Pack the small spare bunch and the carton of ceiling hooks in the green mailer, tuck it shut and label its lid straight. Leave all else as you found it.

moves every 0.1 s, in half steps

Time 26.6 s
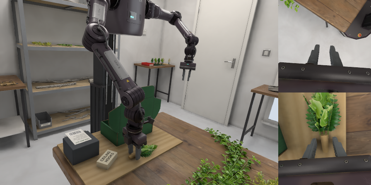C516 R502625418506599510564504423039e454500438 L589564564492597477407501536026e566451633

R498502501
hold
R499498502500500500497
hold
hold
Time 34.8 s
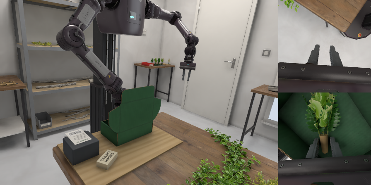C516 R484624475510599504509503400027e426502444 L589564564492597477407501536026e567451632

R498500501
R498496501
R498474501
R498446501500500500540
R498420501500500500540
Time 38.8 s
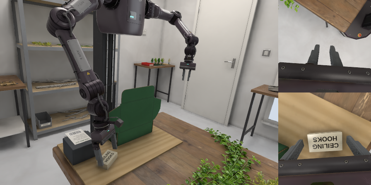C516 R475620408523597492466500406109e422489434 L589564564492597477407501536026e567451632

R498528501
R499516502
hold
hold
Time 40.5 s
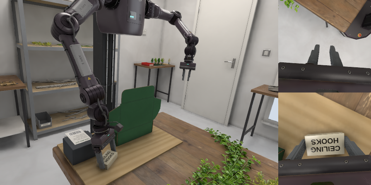C516 R475624408523597492466500406091e424493436 L589564564492597477407501536026e567451632

R498500501500500500497
hold
R499500502500500500497
hold
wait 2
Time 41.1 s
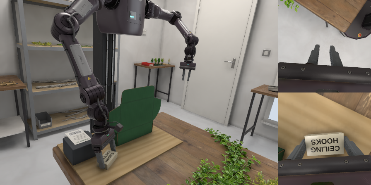C516 R475624408523597492466500406088e424493436 L589564564492597477407501536026e567451632

hold
R498476501
R497448497500498500500
R492424479499492496500
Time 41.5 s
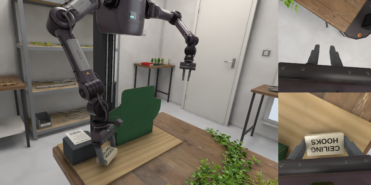C516 R475618407523597492467500406088e421488434 L589564564492597477407501536026e567451632

R486412471500484494500
R472414474500474494500
R461426492500468494500
R451442526499466496500
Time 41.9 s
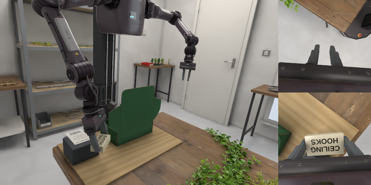C516 R468599403528596498488501401088e413471428 L589564564492597477407501536026e567451632

R445458558498466499500
R446470583498466501500
R451478594496466501500
R463488601497466503500
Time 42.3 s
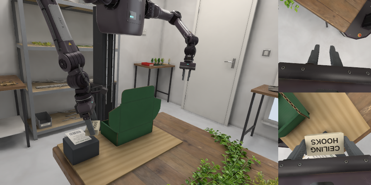C516 R456593422527596503515499401088e408457427 L589564564492597477407501536026e567451632

R476494604497466503500
R496500599499466502500
R514506591499464504500
R537512585501464504500
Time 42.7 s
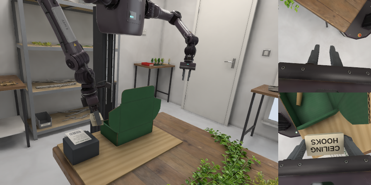C516 R457594443523597509541498409088e407458428 L589564564492597477407501536026e567451632

R554516577501464502500
R567522565501466502500
R575526556501468502500e531576506
R567522542502474499500
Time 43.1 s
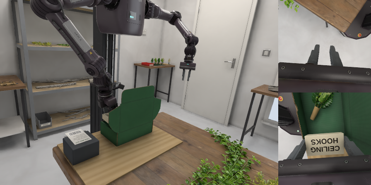C516 R472599457519597515563499422088e411472430 L589564564492597477407501536026e567451632

R550516526502482499500
R524508512
hold
R496500501500500500500
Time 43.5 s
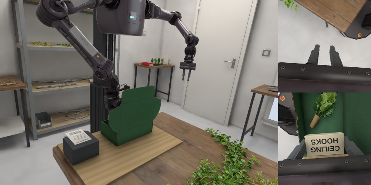C516 R477601459518597516567500426088e415479431 L589564564492597477407501536026e566451633

hold
R499502502
R499516502
R499534502
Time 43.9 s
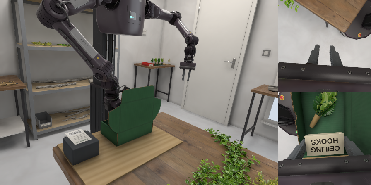C516 R477604460518597516567500426088e415480431 L589564564492597477407501536026e566451633

R497550503
R498556501
R498550499
R498540501
